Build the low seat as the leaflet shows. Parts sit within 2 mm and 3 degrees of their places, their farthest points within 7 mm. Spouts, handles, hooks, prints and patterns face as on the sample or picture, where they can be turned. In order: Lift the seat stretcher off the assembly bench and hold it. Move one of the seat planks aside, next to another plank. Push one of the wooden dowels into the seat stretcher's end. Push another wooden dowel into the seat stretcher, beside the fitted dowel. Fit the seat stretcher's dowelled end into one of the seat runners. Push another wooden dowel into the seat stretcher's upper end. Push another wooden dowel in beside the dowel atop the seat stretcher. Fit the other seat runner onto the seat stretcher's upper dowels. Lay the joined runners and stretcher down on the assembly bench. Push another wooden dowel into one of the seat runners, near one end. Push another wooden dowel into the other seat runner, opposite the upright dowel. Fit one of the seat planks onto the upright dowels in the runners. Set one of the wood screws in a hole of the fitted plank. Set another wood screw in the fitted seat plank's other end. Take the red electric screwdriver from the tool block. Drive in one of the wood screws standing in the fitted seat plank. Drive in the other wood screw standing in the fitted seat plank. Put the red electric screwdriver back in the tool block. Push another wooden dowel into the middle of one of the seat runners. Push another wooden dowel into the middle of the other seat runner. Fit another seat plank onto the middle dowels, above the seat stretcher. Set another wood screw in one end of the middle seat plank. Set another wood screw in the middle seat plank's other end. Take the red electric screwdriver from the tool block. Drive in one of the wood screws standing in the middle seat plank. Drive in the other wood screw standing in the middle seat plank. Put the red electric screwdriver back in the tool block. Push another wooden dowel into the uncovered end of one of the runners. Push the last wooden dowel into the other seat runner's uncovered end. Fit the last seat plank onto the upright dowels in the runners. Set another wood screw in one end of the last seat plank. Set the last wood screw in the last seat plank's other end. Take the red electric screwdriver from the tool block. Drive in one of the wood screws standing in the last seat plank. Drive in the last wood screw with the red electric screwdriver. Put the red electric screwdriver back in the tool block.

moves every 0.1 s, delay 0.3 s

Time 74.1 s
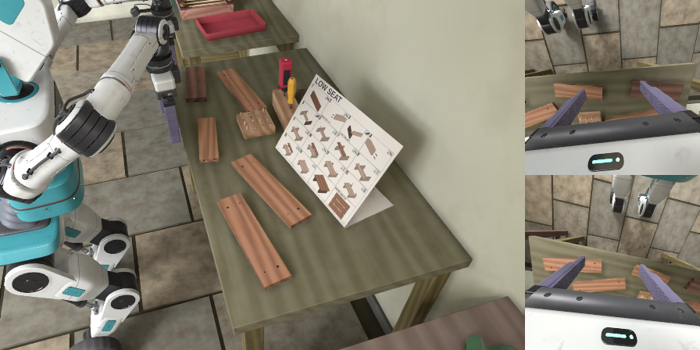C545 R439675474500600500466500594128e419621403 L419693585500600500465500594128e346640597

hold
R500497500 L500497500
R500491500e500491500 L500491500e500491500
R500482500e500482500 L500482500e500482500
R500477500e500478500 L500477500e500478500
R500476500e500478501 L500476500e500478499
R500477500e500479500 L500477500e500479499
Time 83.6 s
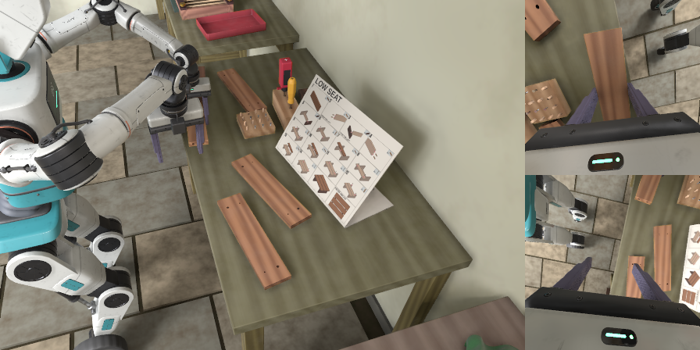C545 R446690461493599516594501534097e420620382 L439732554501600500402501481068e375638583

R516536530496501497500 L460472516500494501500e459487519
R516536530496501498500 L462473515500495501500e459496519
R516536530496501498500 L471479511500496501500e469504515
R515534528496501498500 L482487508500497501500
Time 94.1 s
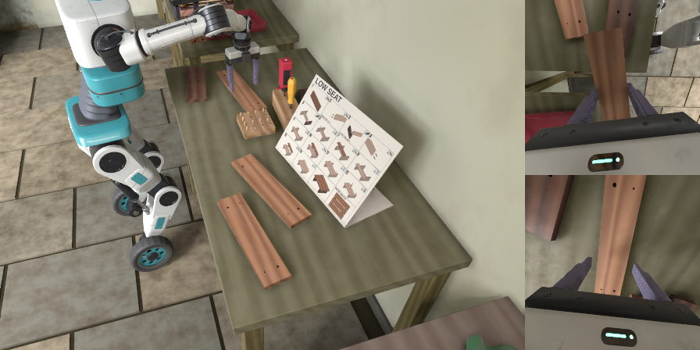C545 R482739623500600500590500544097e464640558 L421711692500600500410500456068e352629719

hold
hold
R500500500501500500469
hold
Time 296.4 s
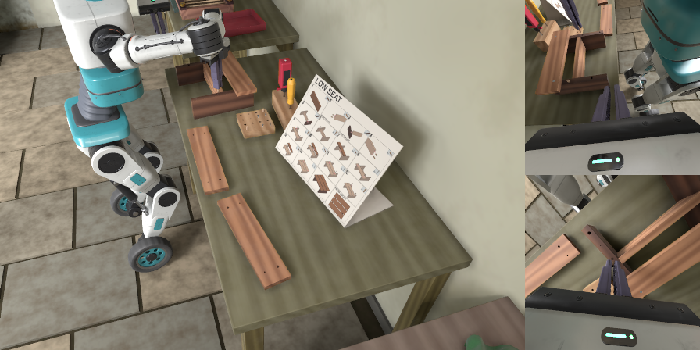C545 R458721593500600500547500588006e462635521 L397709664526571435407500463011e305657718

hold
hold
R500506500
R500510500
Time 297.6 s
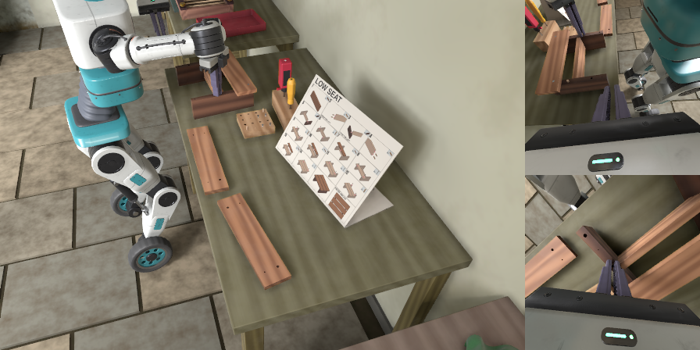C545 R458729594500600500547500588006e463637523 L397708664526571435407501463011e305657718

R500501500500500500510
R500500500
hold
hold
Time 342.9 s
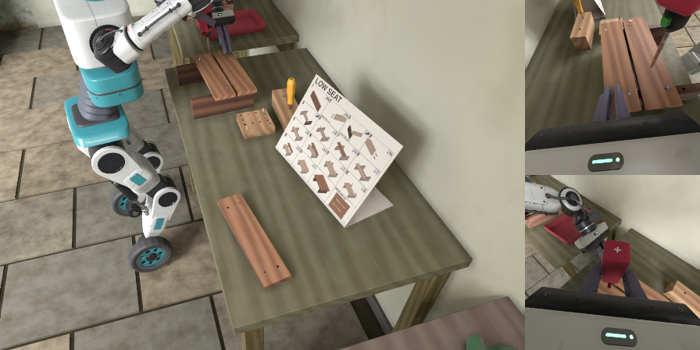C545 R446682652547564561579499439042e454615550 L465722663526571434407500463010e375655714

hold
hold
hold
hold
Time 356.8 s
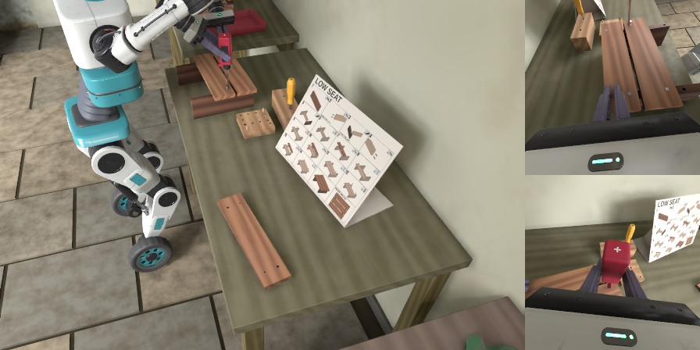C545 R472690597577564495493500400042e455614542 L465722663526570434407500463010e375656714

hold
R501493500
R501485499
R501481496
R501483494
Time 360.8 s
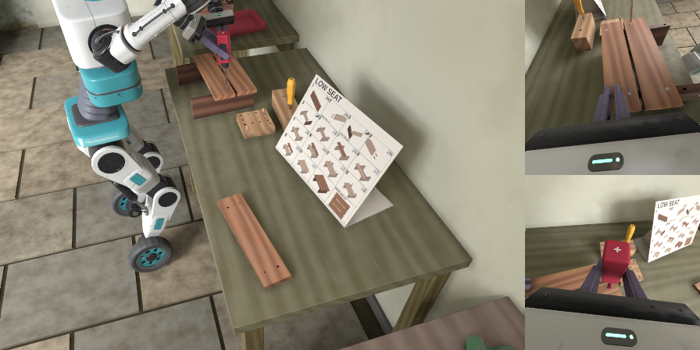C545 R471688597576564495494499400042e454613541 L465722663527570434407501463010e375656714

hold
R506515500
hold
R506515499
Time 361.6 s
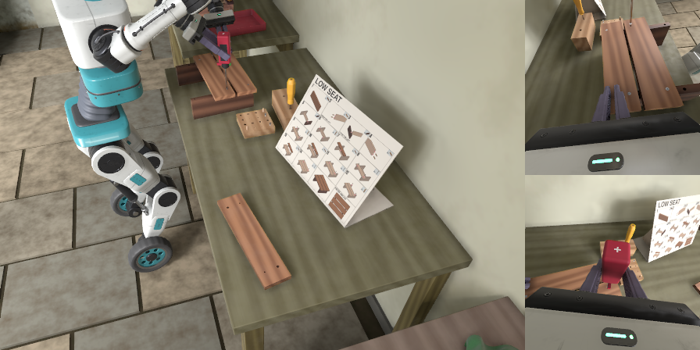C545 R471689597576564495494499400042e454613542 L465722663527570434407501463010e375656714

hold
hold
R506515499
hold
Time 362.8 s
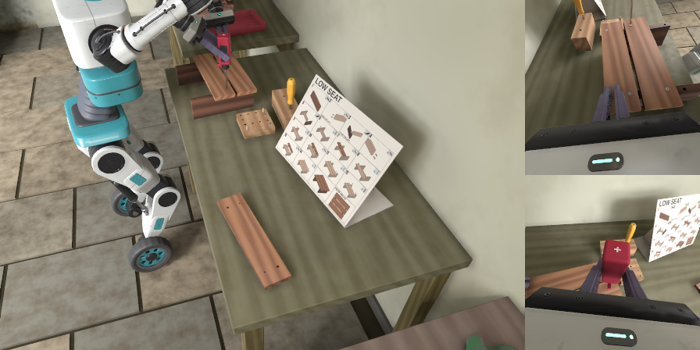C545 R471690597576565496495499400042e455614542 L465722663527570434407501463010e375656714

R505514499
R506514499
R506514499
R506514499
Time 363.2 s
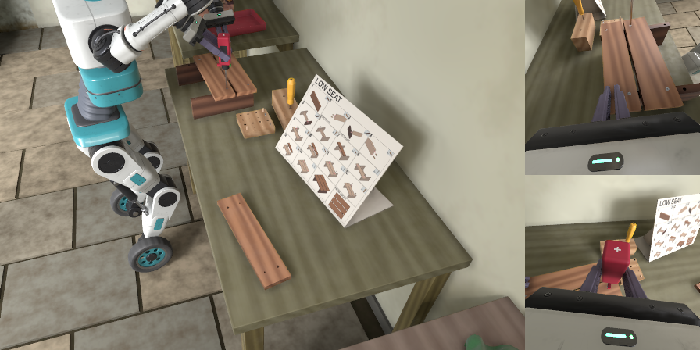C545 R471690597576565496495499400042e455614542 L465722663527570434407501463010e375656714

R506514499
R506514499
hold
R506515499
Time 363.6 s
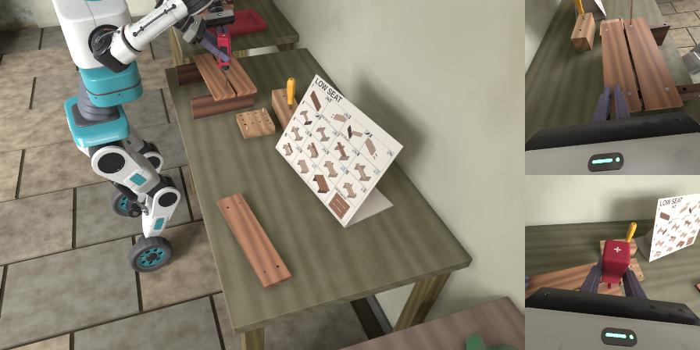C545 R471690597576565496495499400042e455614542 L465722663527570434407501463010e375656714

hold
hold
R506516498
hold
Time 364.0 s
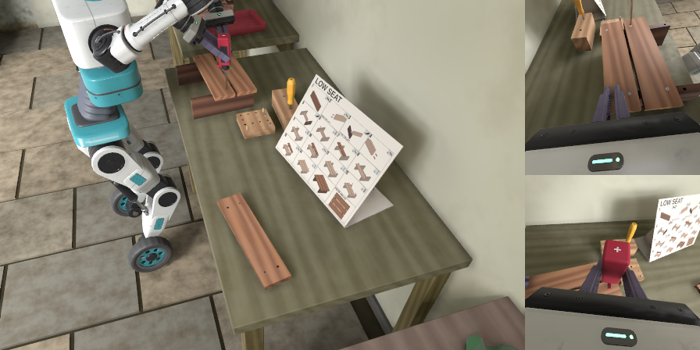C545 R471690597576565496496499400042e455614542 L465722663527570434407501463010e375656714

hold
R506517499
hold
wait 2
R506518498
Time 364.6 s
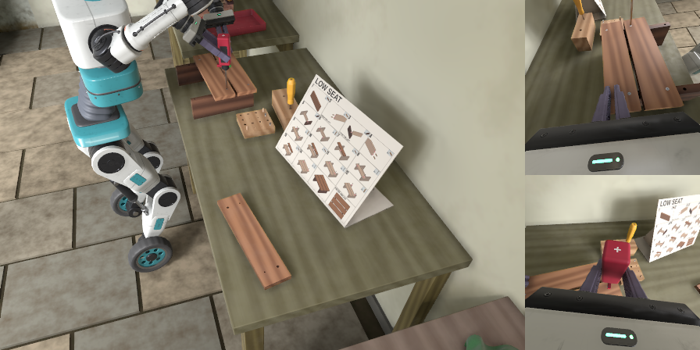C545 R471690597576564496496499400042e455614542 L465722663527570434407501463010e375656714

hold
hold
R507519499
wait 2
R506519498
hold
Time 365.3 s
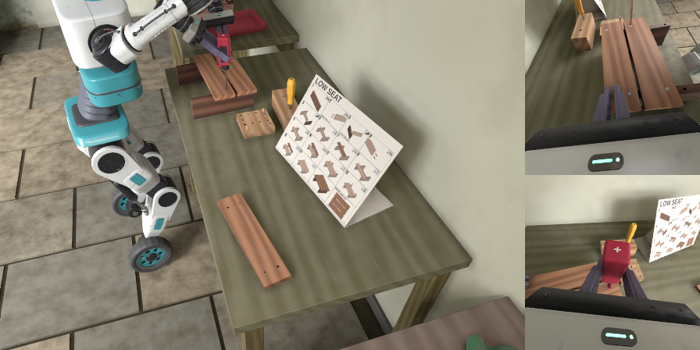C545 R471690597577564496496499400042e455614542 L465722663527570434407501463009e375656714

hold
hold
R504510499 L498501502
R502501499 L497492506
R501491499 L497478510e493486503
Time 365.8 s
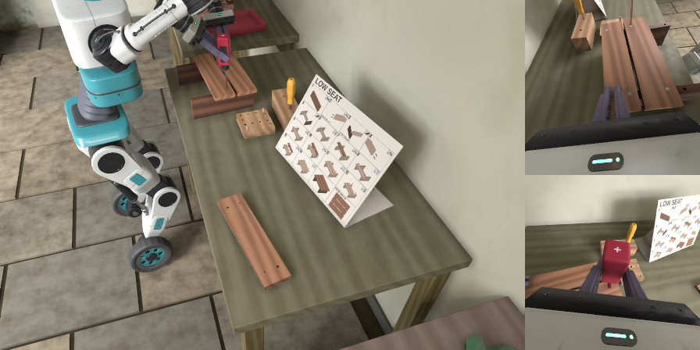C545 R471690597577564496496499400042e455614543 L465722663527570434407501463009e375656714

R503483499e495491492 L496467511e493481503
R518481500501497499500e497494479 L495472509
R535488499500494499500e502502468 L497484506
R547494498500493500500e504511462 L500494502
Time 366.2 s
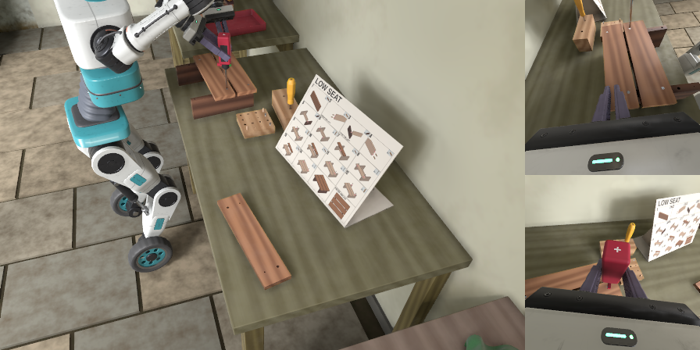C545 R471689597576565495493499400042e454614542 L464718665526571434407500463010e374653715

R551497499500492500500e504515463
R551501499500492499500e503515469
R551504499500491499500e503516473
R550510499500491499500e504519477
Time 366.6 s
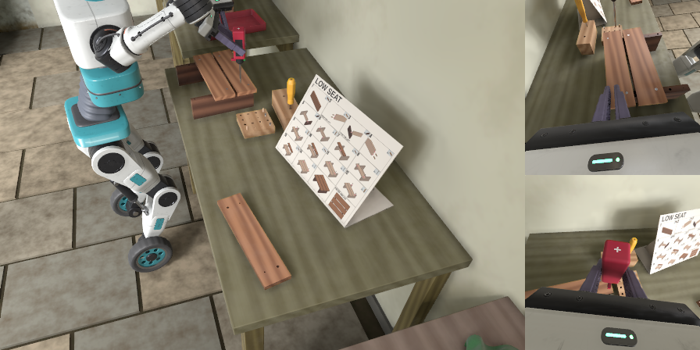C545 R488684597576565501502500400042e454614529 L463709668526571434407500463010e372649716

R550514499501492499500e504519483
R549517499500492500500
R546516499500492500500
R535512499501494499500
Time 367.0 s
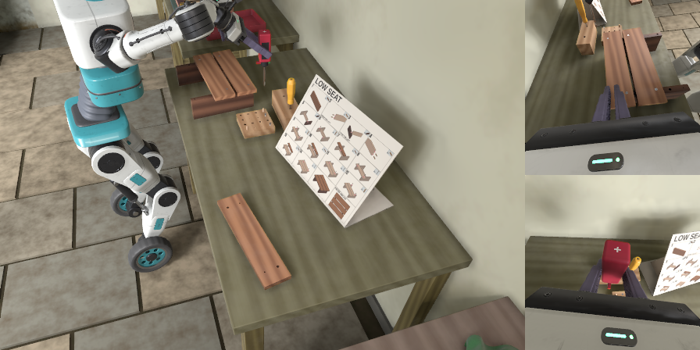C545 R507686596576564509513500401042e456622517 L463709668526571434407500463010e372649715

R522507499501496499500
R509502501
R502500501
hold
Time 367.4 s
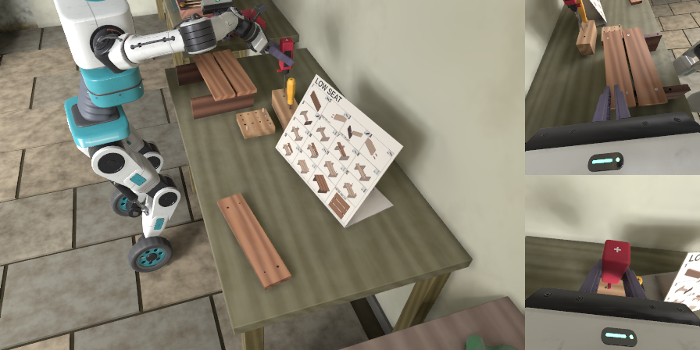C545 R527693595575564517523500403042e458629513 L463710668526571434407500463010e372649715

hold
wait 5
R498499500
hold
hold
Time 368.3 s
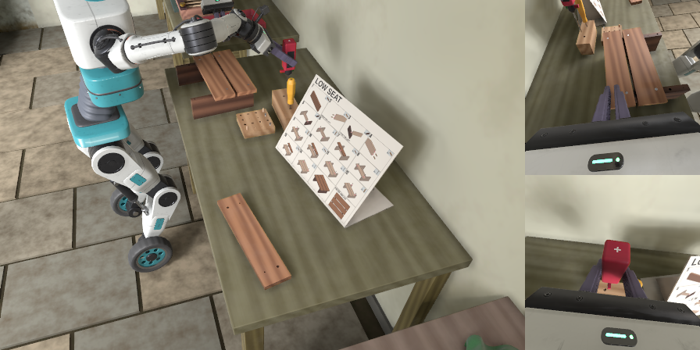C545 R529694595574564519524500403042e458630513 L463710668526571434407500463010e372649715

hold
R495503503
R491507505e501497506
R493509504499500500500e502499506
R498508501e502503503
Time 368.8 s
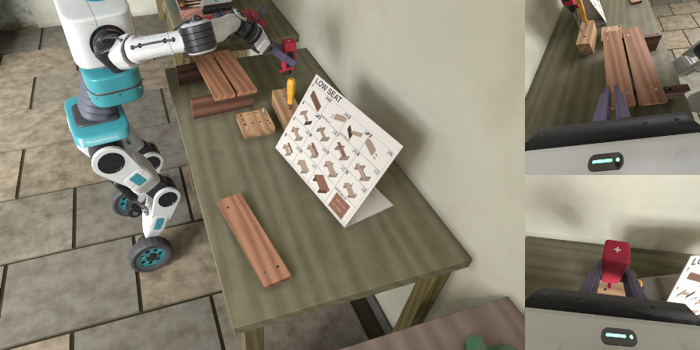C545 R529694595574564519524500403042e458630513 L463710668526571434407500463010e372649715

R500509500e502504502
R500507500
R499503500
hold
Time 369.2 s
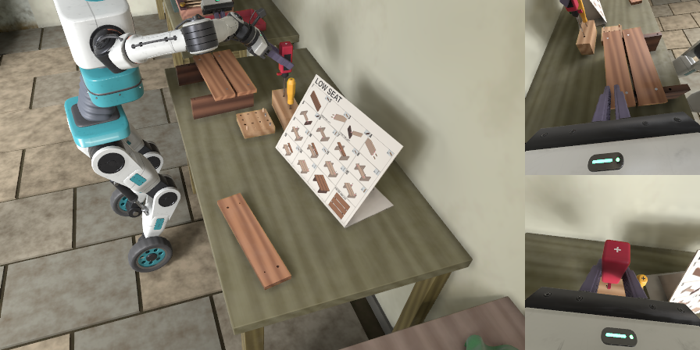C545 R526698597574564518524500403042e459630515 L463710668526571434407500463010e372649715

hold
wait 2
R500504500
R500510500e503509500
R500516500e505517499
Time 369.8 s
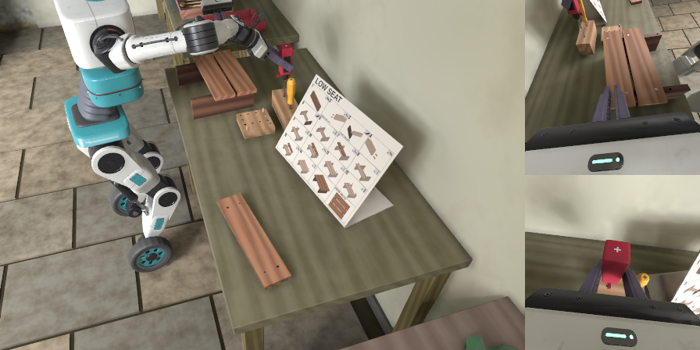C545 R526699597574564519524500403042e459631515 L463710668526571434407500463010e372649715

R500526499e505517500
R501524500
R499519500
R499514500
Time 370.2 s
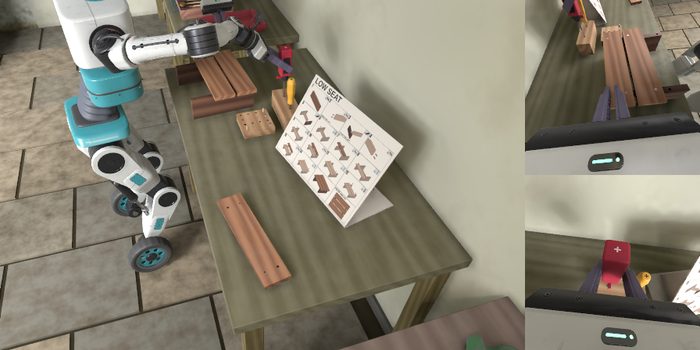C545 R526701597575564518524499403042e461635515 L463709668526571434407500463010e372649715

R499510500
R499504500
hold
hold
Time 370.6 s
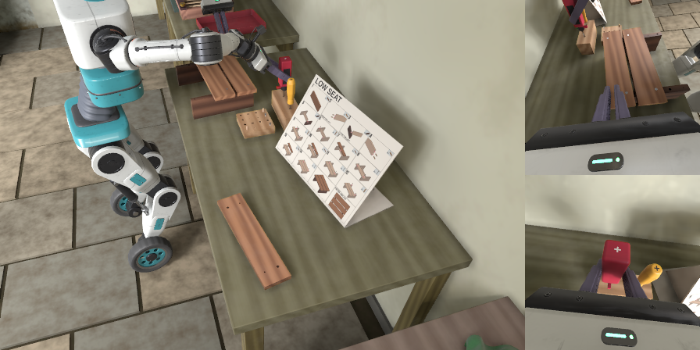C545 R526712597574564519524500403042e462640516 L463710668526571434407500463010e372649715

R500500500500500500522
hold
hold
hold
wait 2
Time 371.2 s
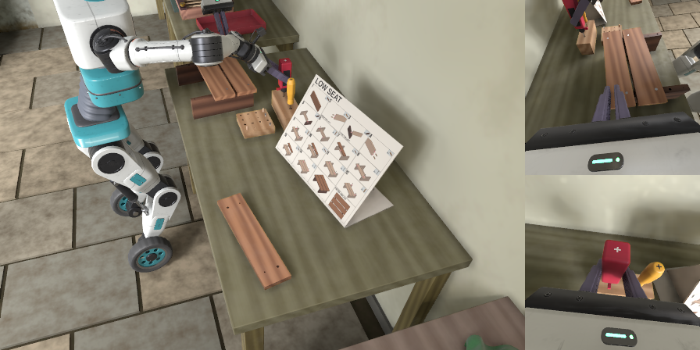C545 R526714597574564519524500403042e462641517 L463710668526571434407500463010e372649715

R500499500
R498491499
R496481499
R493469498e494485493
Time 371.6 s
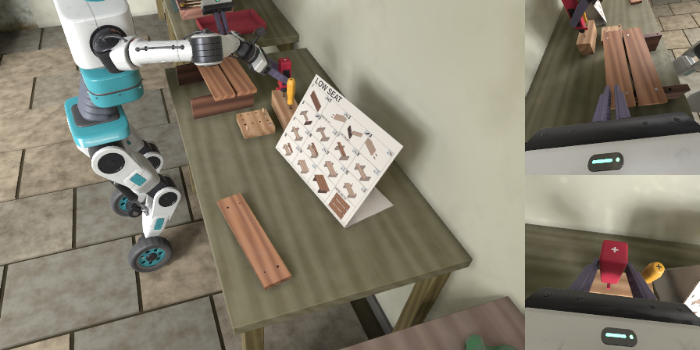C545 R526713597574564519524500403064e462641517 L463710668526571434407500463010e372649715

R491460498e492481491
R491457497e491481491
R490460496499499501500e490482490
R488469491497496504500e488485484
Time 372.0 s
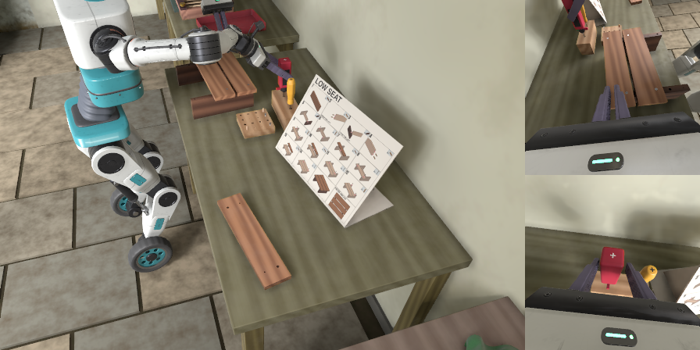C545 R525705597574564519524500403064e461637514 L463710668526571434407500463010e372649715

R484483485494492508460
R482503481492489510460
R481520479492488511460
R481528478491488511500
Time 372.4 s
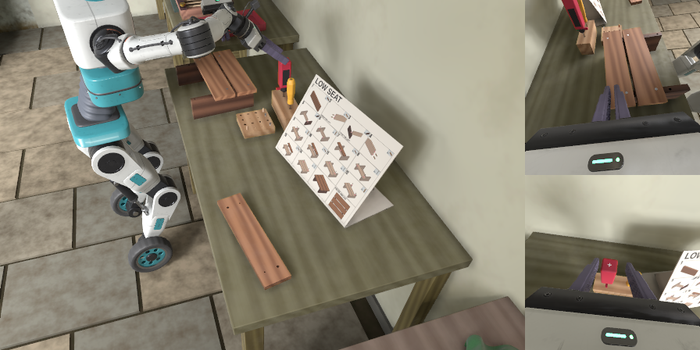C545 R521690595573565519526499403064e456629509 L463710668526571434407500463010e372649715

R481529478491488512460
R481530478491488512475
R481531478491487512500
R481531477491487511500e495507490
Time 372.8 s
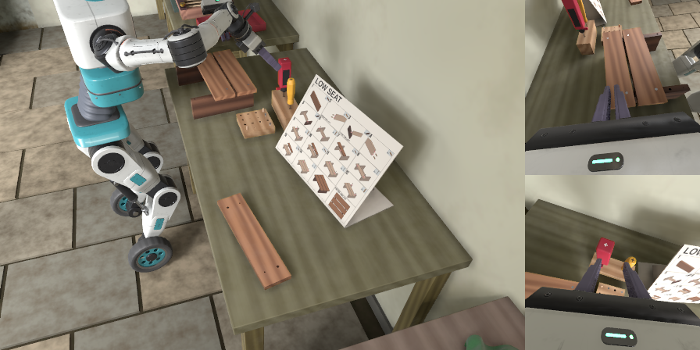C545 R512694585557579522544493411040e452632499 L463710668526571434407500463010e372649715

R481530477491488511500e497509492
R480528477491488511500e499514494
R480529476491488512500
R481529476491488512500
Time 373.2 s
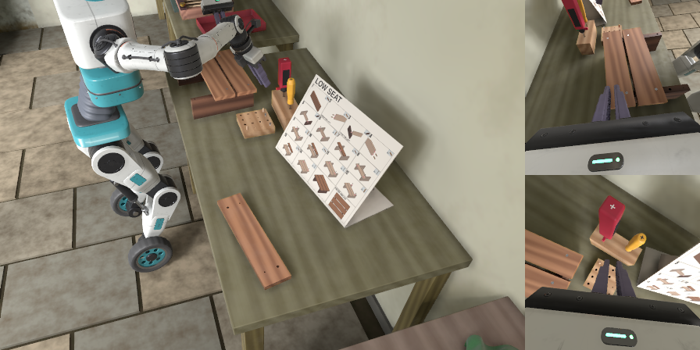C545 R504706577540589520560491421015e449636493 L463710668526571434407500463010e372649715

R481529476491488512500
R480529476491487511500
R482527477491488510500e503511501
R486520483493491508500e503511501
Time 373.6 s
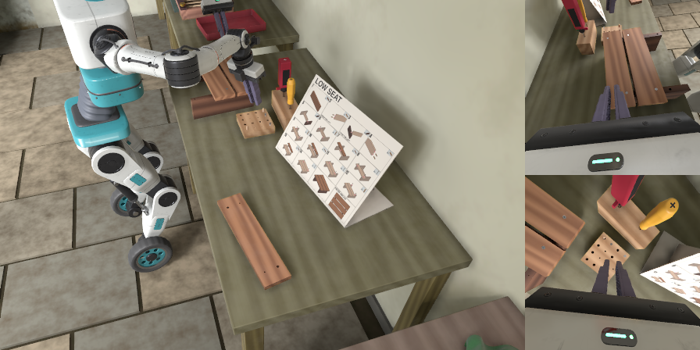C545 R494721565519598512577493436015e449642491 L463710668526571434407500463010e372649715

R491512489496495506500e503505503
R496505495498498503500e501501501
R499501499
hold
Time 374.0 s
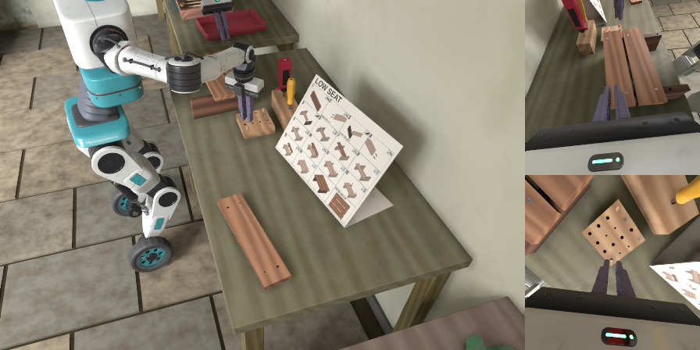C545 R487732556502600502587499451015e450646491 L463710668526571434407500463010e372649715

hold
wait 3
R501504502
R502507503
R503511504
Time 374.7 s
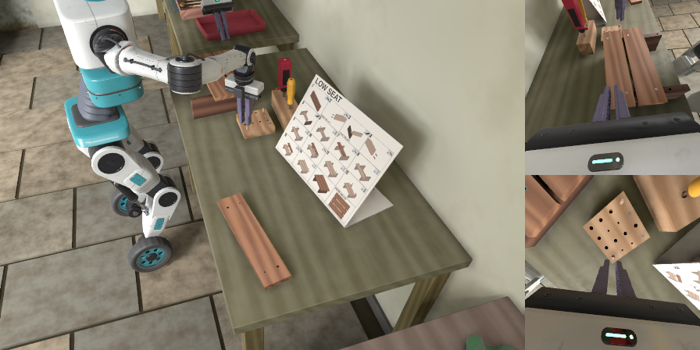C545 R486733554500600500588500452015e450646491 L463710668526571434407500463010e372649715

R503513504500499500500
R502513503
R500511501
R500507500
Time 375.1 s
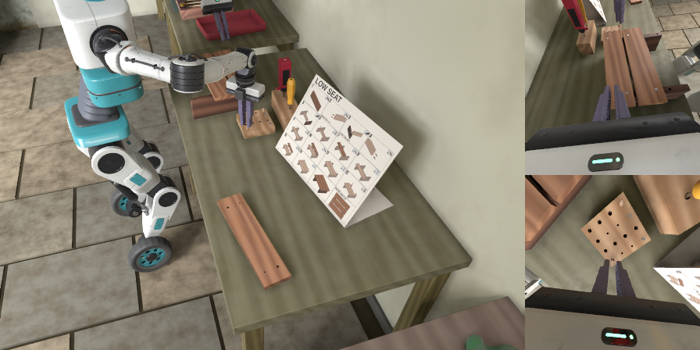C545 R486736556500600500588500452015e451647493 L463710668526571434407500463010e372649715

hold
hold
R500499500500500499484
hold
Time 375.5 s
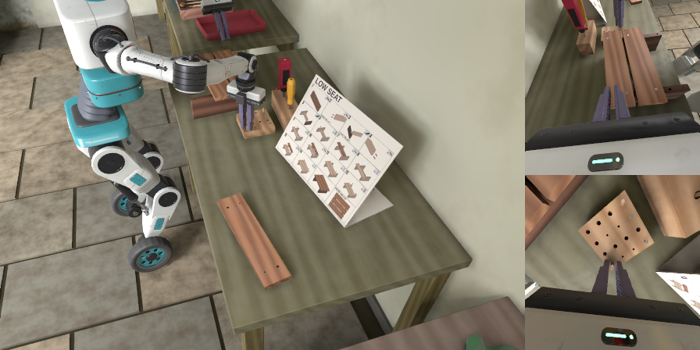C545 R487741556500600500588500453015e453648494 L463710668526571434407500463010e372649715

hold
hold
hold
hold
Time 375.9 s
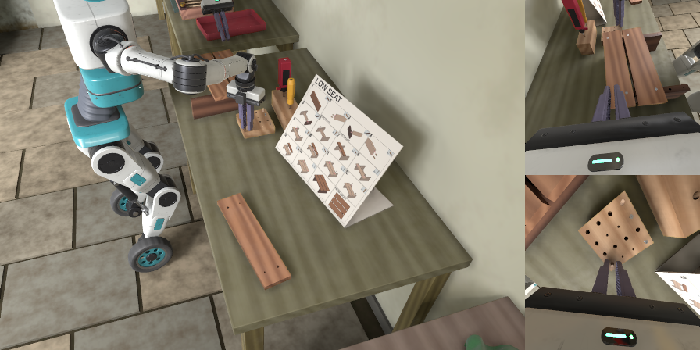C545 R487741556501600500588499453015e453648494 L463710668526571434407500463010e372649715

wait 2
R500492500
R499483501
R494475508
R488470517
